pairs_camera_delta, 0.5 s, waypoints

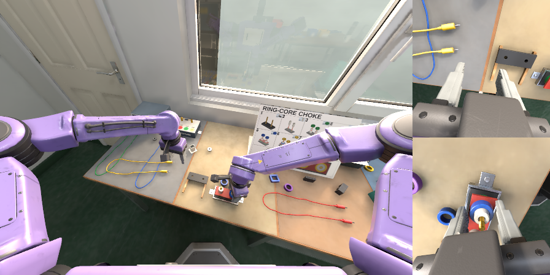R 118 239 590, 0 68 73, 14 73 -67, 46. L -130 93 615, 0 68 73, 96 20 -19, 52. Base. Head 0 47. Camera 1397, 0 -68 -73

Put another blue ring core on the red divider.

R: position x=+45 y=-51 z=-39 rotation rx=+0.1 ry=-0.1 rz=+0.0 | L: position x=+80 y=+19 z=-9 | base forward=+0 left=+0 turn_left=+0.0 | head pan=+0.1 tilt=+0.0
